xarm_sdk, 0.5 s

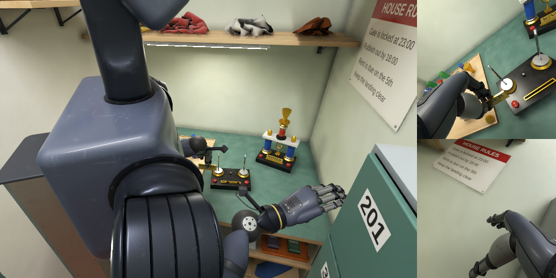R 468 -84 1138, 84 -2 -54, 54 -2 84, 96, tips 15 -12 123, 21 106 124, 4 106 125, -13 107 122, -28 104 102. L 294 390 937, 3 2 -100, -43 -90 -3, 0, tips 15 -41 124, 22 -55 126, 5 -55 125, -10 -42 56, -22 -42 51. Base. Camera 78 -361 1602, 24 80 -55, 96 -29 -1
right.set_servo_cartesian([468.3, -83.6, 1138.2, 122.4, 0.0, 88.4])
right.set_gripper_position(850)
right.move_thumb(15.0, -12.1, 123.0)
right.move_index(21.1, 105.7, 124.2)
right.move_middle(3.9, 106.4, 125.3)
right.move_ring(-12.5, 106.7, 121.6)
right.move_little(-28.2, 104.4, 102.2)
left.set_servo_cartesian([293.8, 390.4, 936.8, -178.4, -1.3, -25.6])
left.set_gripper_position(0)
left.move_thumb(14.6, -41.3, 124.2)
left.move_index(22.4, -54.5, 125.5)
left.move_middle(5.3, -54.7, 124.6)
left.move_ring(-9.9, -41.9, 56.1)
left.move_little(-21.9, -41.6, 50.7)
base.move(0.0, 0.0, 0.0)

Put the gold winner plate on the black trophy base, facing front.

right.set_servo_cartesian([468.7, -83.3, 1138.3, 122.4, 0.0, 88.4])
right.move_thumb(14.9, -12.0, 123.1)
right.move_index(21.1, 105.6, 124.3)
right.move_middle(3.9, 106.3, 125.3)
right.move_ring(-12.6, 106.7, 121.6)
right.move_little(-28.2, 104.3, 102.2)
left.set_servo_cartesian([389.7, 348.8, 919.0, -177.9, -1.9, -22.7])
left.move_thumb(18.1, -66.2, 112.5)
left.move_index(20.9, -41.7, 120.3)
left.move_middle(5.1, -44.0, 118.8)
left.move_ring(-10.0, -42.1, 56.0)
left.move_little(-21.5, -41.6, 50.7)
base.move(0.0, 0.1, 0.0)
